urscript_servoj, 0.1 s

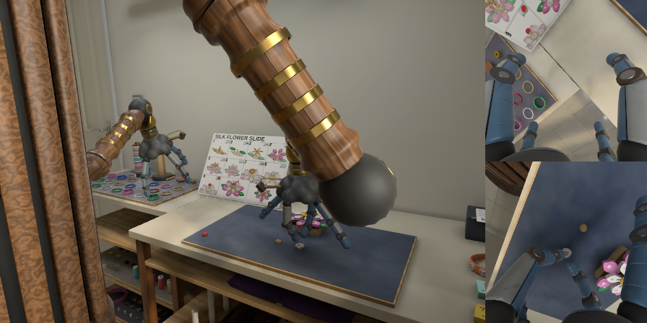R joints 76 36 -106 111 35 -98 51, 519 -238 58, 0 0 -100, 97 -22 0, 14, tips 0 -17 179, 146 0 157, 0 17 179, -146 0 157. L joints 6 0 10 120 5 -100 76, 582 354 144, 34 0 -94, 0 -100 0, 195, tips 0 110 179, 110 0 179, 0 -110 179, -110 0 179. Torso joints 491. Base. Camera -298 -603 470, 81 55 -21, 55 -83 -4
servoj([1.3350, 0.6275, -1.8528, 1.9326, 0.6069, -1.7023, 0.8962]) # right
rq_move(236) # right
set_thumb([0.000, -0.017, 0.179]) # right
set_index([0.146, 0.000, 0.157]) # right
set_middle([0.000, 0.017, 0.179]) # right
set_ring([-0.146, 0.000, 0.157]) # right
servoj([0.1067, -0.0041, 0.1665, 2.0954, 0.0943, -1.7516, 1.3296]) # left
rq_move(0) # left
set_thumb([0.000, 0.110, 0.179]) # left
set_index([0.110, 0.000, 0.179]) # left
set_middle([0.000, -0.110, 0.179]) # left
set_ring([-0.110, 0.000, 0.179]) # left
set_torso([0.491])
set_base([0.000, 0.000, 0.0000])

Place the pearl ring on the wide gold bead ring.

servoj([1.3424, 0.6212, -1.8699, 1.9099, 0.5947, -1.6760, 0.8885]) # right
set_base([0.000, 0.000, -0.0001])
